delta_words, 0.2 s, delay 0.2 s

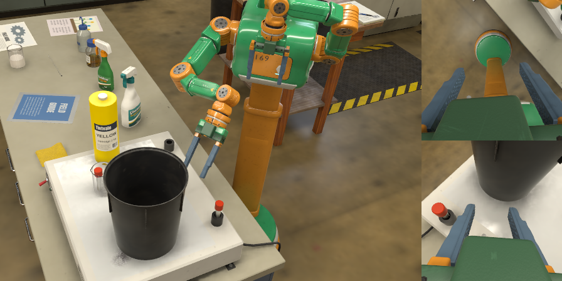R 31 895 935, -36 70 -62, -87 -1 50, 48. L 221 718 1161, 0 100 0, -98 0 21, 80. Camera 1904, 6 64 76, 100 -9 0

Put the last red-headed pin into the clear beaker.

R right 74 down 12 near 47 ccw 8 L right 0 tipaway 0
